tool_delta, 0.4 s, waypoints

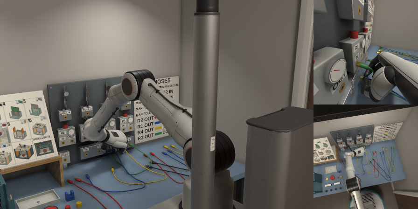R -240 644 1555, -22 84 49, 83 -10 55, 0, tips 22 53 154, 27 79 158, 9 64 89, -14 61 79, -31 59 72. Base. Camera 689, 0 25 97, 100 1 0

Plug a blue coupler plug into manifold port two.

R509498504501501499500t506519490i503480488m500499500r500500500l501499500 B500500500
